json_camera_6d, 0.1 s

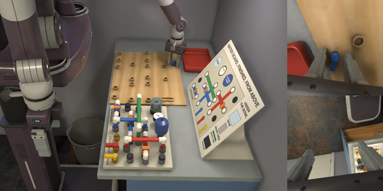R -253 112 767, -4 77 63, -1 -63 77, 94. L 157 -168 1486, -3 77 64, -89 -31 34, 37. Base. Camera 828, 4 -77 -63
{"right": {"position": [-0.253, 0.112, 0.767], "rotation": [-0.999, -0.025, -0.030, -0.007, -0.634, 0.774], "gripper": 0.094}, "left": {"position": [0.157, -0.168, 1.486], "rotation": [-0.460, 0.553, -0.695, -0.888, -0.315, 0.336], "gripper": 0.037}, "base": [0.000, 0.000, 0.000]}

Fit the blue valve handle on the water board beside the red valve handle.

{"right": {"position": [-0.253, 0.112, 0.767], "rotation": [-0.999, -0.025, -0.030, -0.007, -0.634, 0.773], "gripper": 0.094}, "left": {"position": [0.157, -0.168, 1.486], "rotation": [-0.459, 0.552, -0.696, -0.888, -0.315, 0.336], "gripper": 0.000}, "base": [0.000, 0.000, 0.000]}
